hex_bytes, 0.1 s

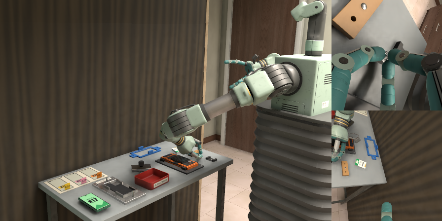R 343 258 1723, -92 32 -22, -27 -13 95, 142, tips 0 -82 147, 71 41 147, -71 41 147. L 172 621 1577, 64 62 45, 51 -78 36, 6, tips 0 10 144, 11 -5 146, -11 -4 146. Camera 648, 0 25 97, 100 -1 0

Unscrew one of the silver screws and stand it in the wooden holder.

80080080080080080000080080080080080080080080080080381A7EC800800800FFF800800800800800800800800800
